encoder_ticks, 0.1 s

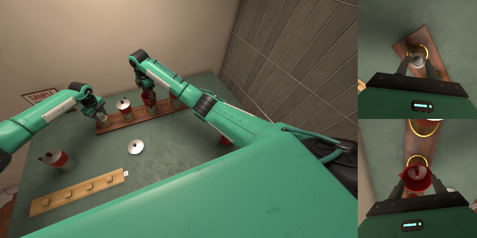R joints 56 4 -41 62 37 -106 106, 709 -66 162, -1 0 -100, -95 -32 1, 72. L joints 69 28 -85 64 -104 77 86, 707 223 76, 1 -1 -100, 76 -65 1, 45. Torso joints 789. Base. Camera 115 -25 719, 54 -21 -82, -36 -93 0
2682,2090,1579,2756,2464,843,3257,72,2833,2371,1077,2778,861,2922,3025,45,789,0,0,2048

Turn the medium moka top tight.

2685,2089,1579,2751,2463,844,3249,72,2834,2367,1078,2771,863,2924,3021,36,787,0,0,2048
